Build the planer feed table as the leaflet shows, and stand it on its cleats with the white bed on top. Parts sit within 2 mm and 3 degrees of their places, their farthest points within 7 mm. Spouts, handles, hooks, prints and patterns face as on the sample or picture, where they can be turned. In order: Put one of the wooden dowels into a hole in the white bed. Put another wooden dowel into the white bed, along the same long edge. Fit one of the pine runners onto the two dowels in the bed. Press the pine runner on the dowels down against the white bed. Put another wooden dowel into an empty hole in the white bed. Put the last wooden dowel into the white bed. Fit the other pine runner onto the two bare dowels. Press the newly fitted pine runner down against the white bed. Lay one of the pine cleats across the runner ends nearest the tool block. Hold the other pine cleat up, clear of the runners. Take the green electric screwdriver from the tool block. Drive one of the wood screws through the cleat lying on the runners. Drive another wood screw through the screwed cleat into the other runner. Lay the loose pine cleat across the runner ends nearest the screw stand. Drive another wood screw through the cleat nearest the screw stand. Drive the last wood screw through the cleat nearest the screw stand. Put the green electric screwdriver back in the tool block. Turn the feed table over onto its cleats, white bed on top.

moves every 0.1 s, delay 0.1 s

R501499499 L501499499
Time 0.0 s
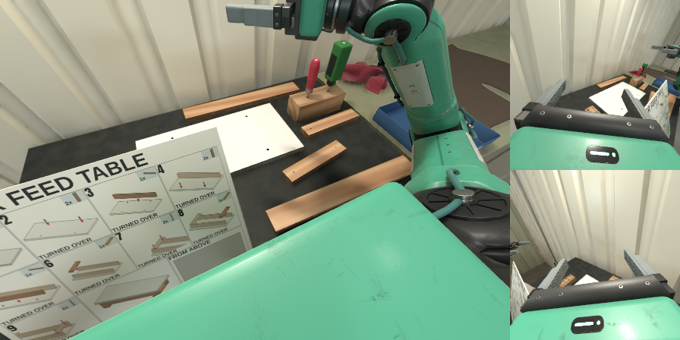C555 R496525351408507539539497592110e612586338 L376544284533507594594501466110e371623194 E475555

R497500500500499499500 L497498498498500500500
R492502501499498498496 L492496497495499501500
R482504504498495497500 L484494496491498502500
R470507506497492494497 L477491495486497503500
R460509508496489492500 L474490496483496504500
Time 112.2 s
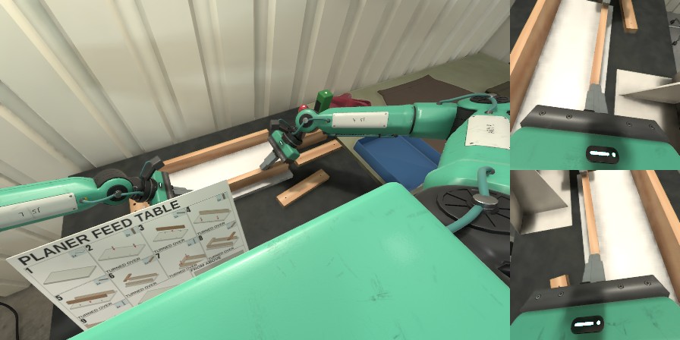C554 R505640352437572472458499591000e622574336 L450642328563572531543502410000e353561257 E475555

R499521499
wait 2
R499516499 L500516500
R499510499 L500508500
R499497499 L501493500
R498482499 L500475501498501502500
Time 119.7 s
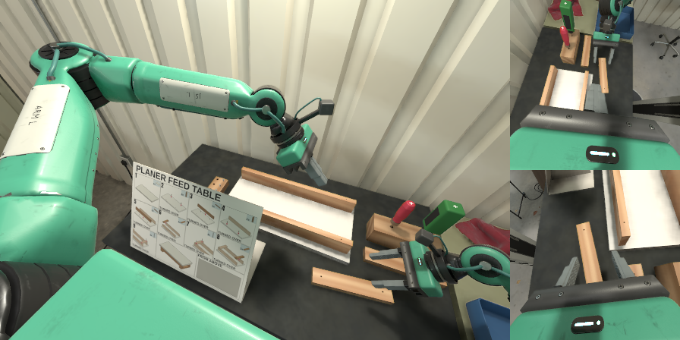C544 R576643300435573520529500596064e657580211 L540586329562574473460500408000e414534349 E523544

R482511495
R490505497500498500500
R495502498
hold
hold
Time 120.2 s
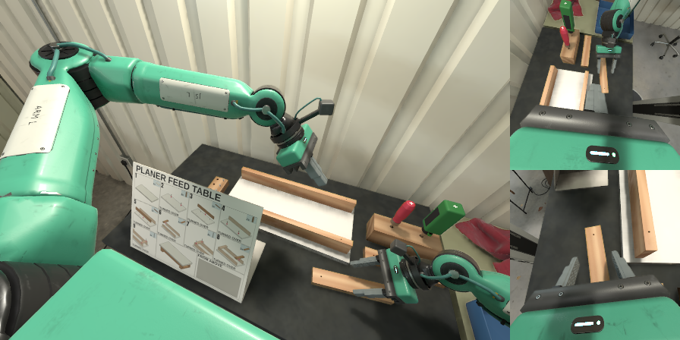C544 R567649298434573515523500597064e656584216 L540586329562574473460500408000e414534349 E523544

hold
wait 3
R500504499501500500496
R499510499501500500491
R499517499
R499521500e498507505
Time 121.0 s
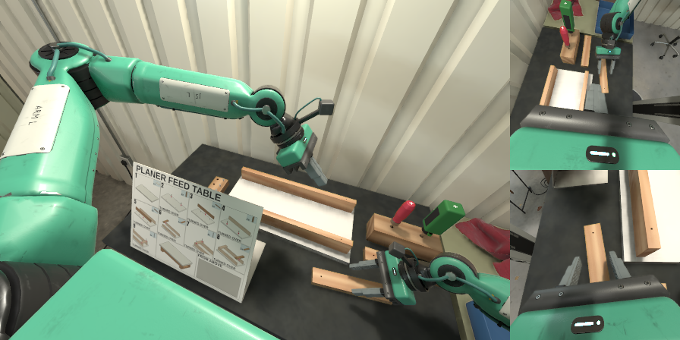C544 R567652298433573516523500597055e656585216 L540586329562574473460500408000e414534349 E523544

R499521499500500501500e498507504
R499519499
R499514499
R499507500
R499503499
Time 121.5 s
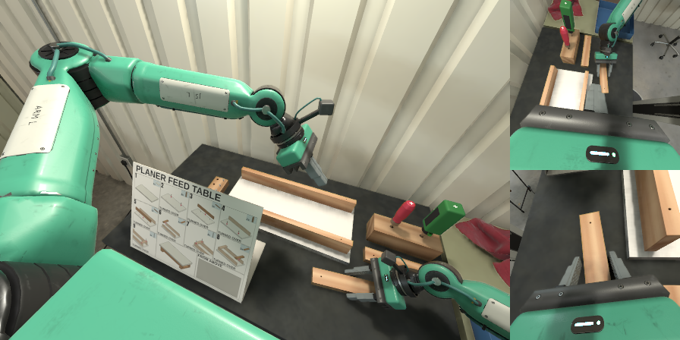C544 R567662298433572516523500597055e654589217 L540586329562574473460500408000e414534349 E523544

hold
hold
R500499500501500500460
R500499500501500500460
R499499499500500499460
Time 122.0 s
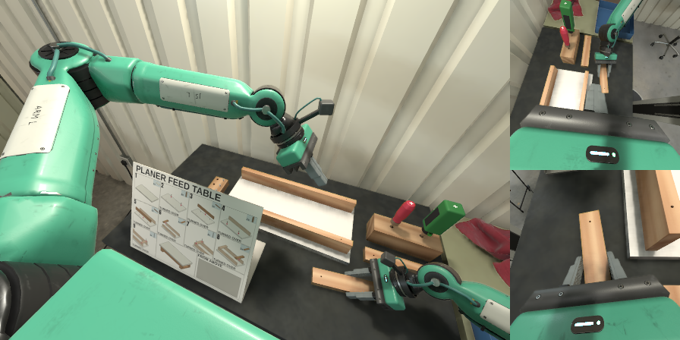C544 R567662298433572517523499597044e654590217 L540586329562574473460500408000e414534349 E523544

R499499499500500499490
R499499499500500500490
R499499499500500500490
hold
hold
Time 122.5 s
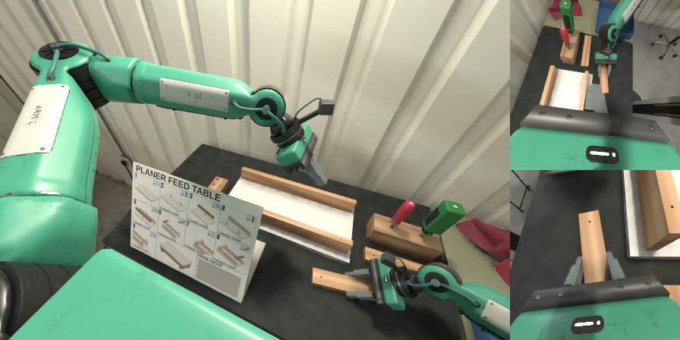C544 R567662298433572517523499597043e654590217 L540586329562574473460500408000e414534349 E523544

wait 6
R500492500 L501498502500497498500
R500484500 L502496506499494495510
R499473501498502501500 L503493512499490492508
R498463502496505503500 L504492516498486490504
R497460505493508505500 L505491518497485490500
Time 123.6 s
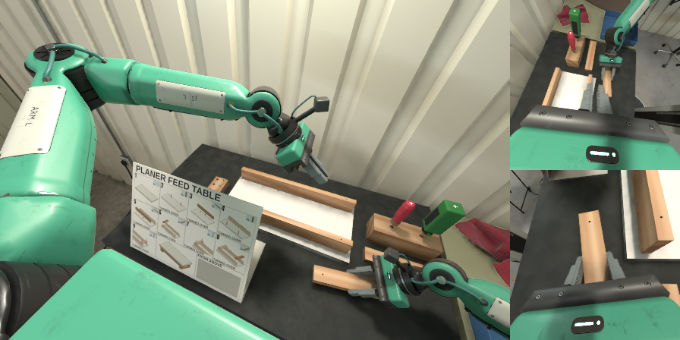C544 R567656298433572517524501597043e655587216 L541585333569569478469501405006e411534348 E523544

R495464508491511506500 L505492518497485490506
R495470509490512507500 L504492519496485490500
R496474510489513508500e501492506 L503492519495485490507e495487494
R495476510489513508500 L502492520494484490500e498486495
R495478509490513507500 L502491518493485491506e497496498
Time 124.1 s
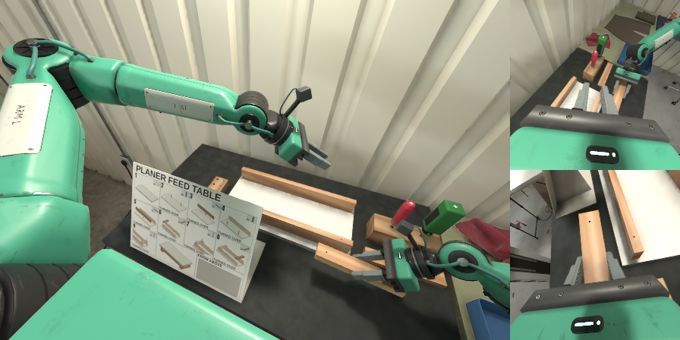C544 R566638303428567518542521588043e657582217 L544580343584554496497497400023e407531345 E523544

R495478509489513507500 L501492518492486491500e494516502
R495478510489512508500 L500492519491485491505e492533505
R495478510489512508500 L499492519490485492500
R496477510490513507500 L499492518490486492506
R496477509490513507500 L498493517489486492500
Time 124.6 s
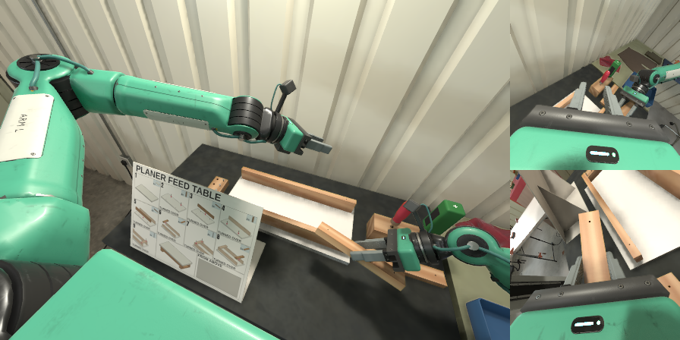C544 R564626308424561522556545569043e657579219 L545576354591540513522480405034e403540346 E523544

R496477509490513508500 L498493516488487493505
R495478510489513508500 L498494515487488493500
R496478510489512507500 L497494514487488494505
R496478510489512507500 L497495513487489494500
R496478510489513508500 L497495511486489494505e502512501
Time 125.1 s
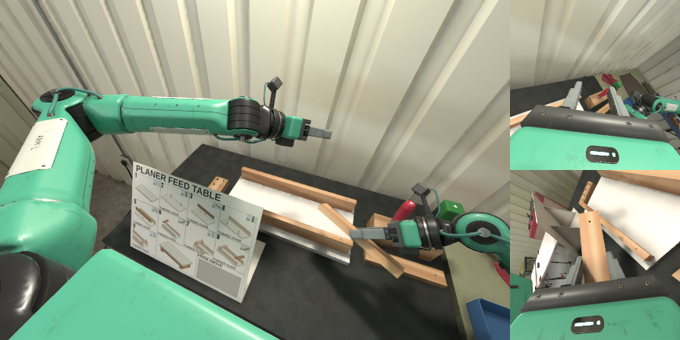C544 R561614314422556529563565543043e657575222 L544574363590533527540456420050e401555347 E523544

R496478509490513508500e500497504 L497495509485489495500e502508501
R497477509490513507500e500489507 L497495508485490495505e502507502
R497478509489513507500e501484508 L497496507485491496500
R496477510489513507500 L497495506485491496504
R495478510489512508500 L497496504484491496500
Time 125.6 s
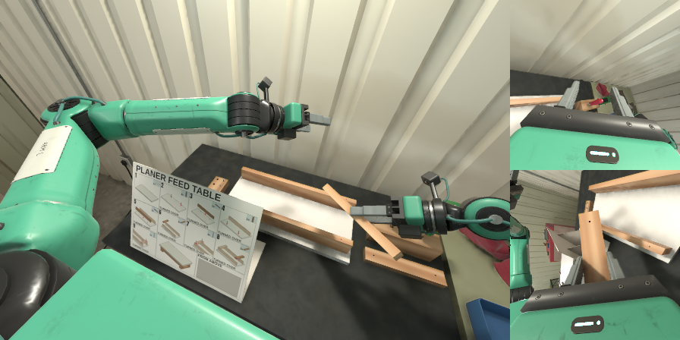C544 R560603319423552537560579513043e658569224 L542571369588533535548432444060e402559347 E523544

R496478510490512508500 L497496502484491496503
R497478510490513507500 L498496501484492497500
R497478509489513507500 L498497499483493498500
R497478509489513508500 L498496498483493498500e503495502
R497477510489513508500 L499497497483493498500
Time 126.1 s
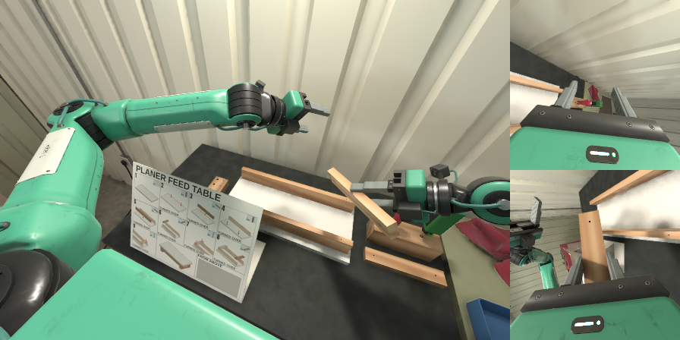C544 R558591325426550544547586482043e658562228 L541570371584539537549416476067e403561348 E523544

R496478509489513507500 L499497496483494498500
R496478510489513507500 L499497495483494498503
R497478510489513507500 L499496495483494498500
R497478509490512508500 L499496494483494498500
R497478509490512508500 L500496492482495498500
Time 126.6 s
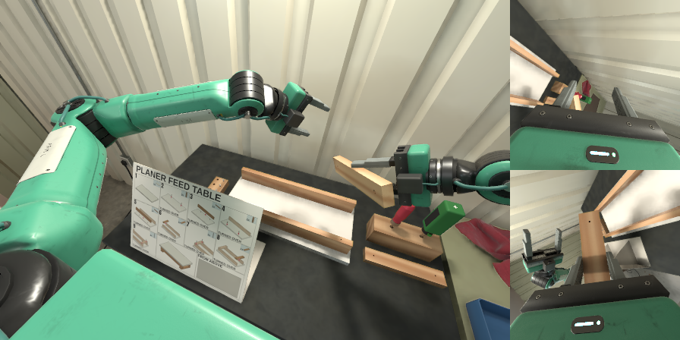C544 R557580331430550551528584454043e656552233 L541569369582547533546412511070e405560349 E523544

R497478509489513507500 L500497491482495499500e505495503
R496478509489513507500e494474509 L500497491482495499500
R496478509489513508500e493475509 L500496491482496499500
R497478509489513508500 L501496490482496499500
R498480509489513507500 L501496489482496499500
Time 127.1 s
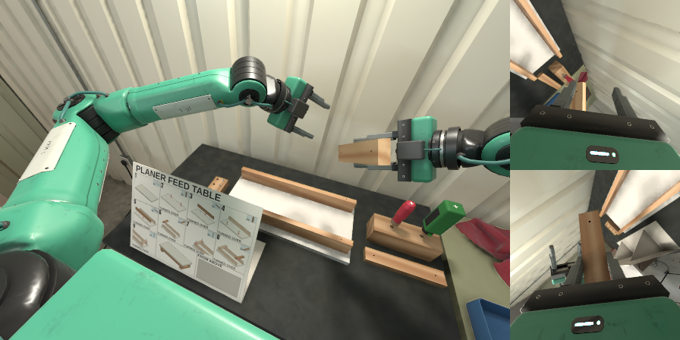C544 R555568337436552557502575434043e654539237 L541567365581555523541420544070e407558349 E523544

R497479508489513507500 L501496489482496499500
R497478508489513507500 L501496488482497499500
R497479508490512507500 L501496487482497500500
R497481508491511507500 L501497488483497500500
R498485505493509506500 L502497491488498499500
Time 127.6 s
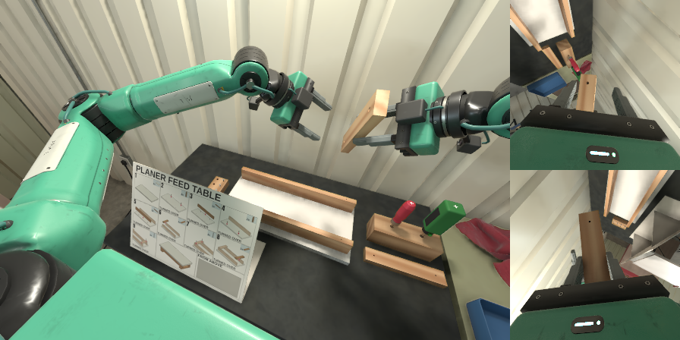C544 R554557342443556560476558422043e649528241 L542565359580559509536440572070e409558350 E523544

R499490503496505503500 L501498494493499499500
R499496500498502501500
R499498499 L500499498499500500500
hold
hold
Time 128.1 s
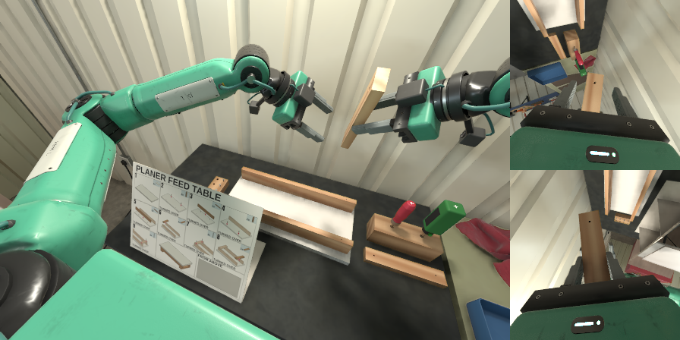C544 R553553344445558560466550421043e647524242 L543565357581559503534450580070e410559350 E523544

hold
hold
hold
hold
hold
R500499498 L500498498
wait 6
L504499497500500500497
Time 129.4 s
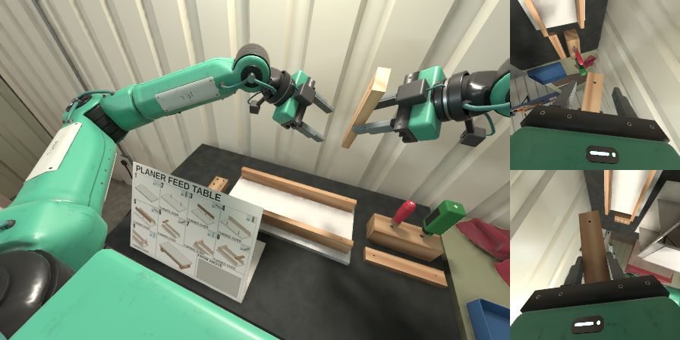C544 R553553344445558560466550421043e647524242 L543564357581559503534450580070e410559350 E523544

L509498494501500500492
L515498491
L521497489500500500496
L523497489
L520497489501500500500
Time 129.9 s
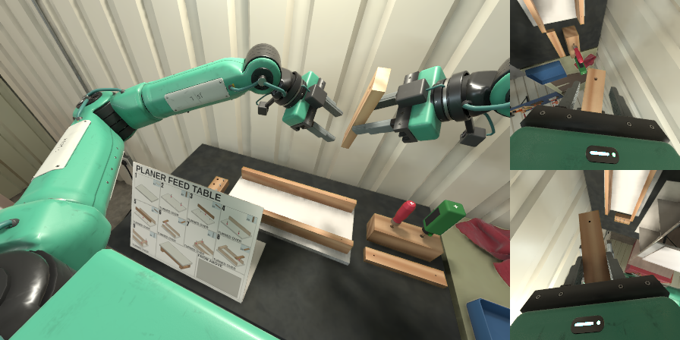C544 R553553344445558560466550421043e647524242 L549564354581559503534450579058e417558353 E523544

R499499498 L514497492e515495504
L507498495e508495501
L502499497e503500501
Le502503501
Re499499502
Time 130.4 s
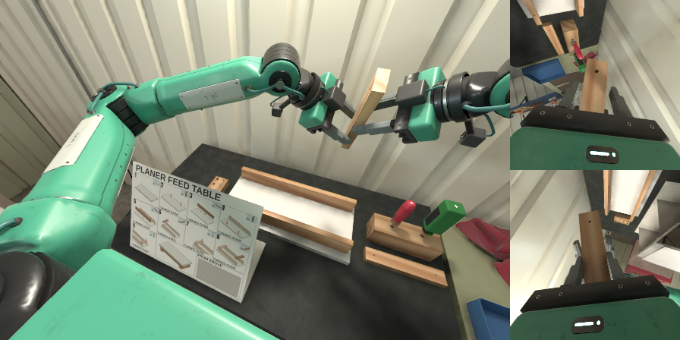C544 R553554344445558560466550421043e647524242 L556563351581559503534449579058e423556354 E523544

L499501498500500500460e500501500
L499500499500500500460
L499497499500500500460
L499499499500500500490
L499499499500500500490
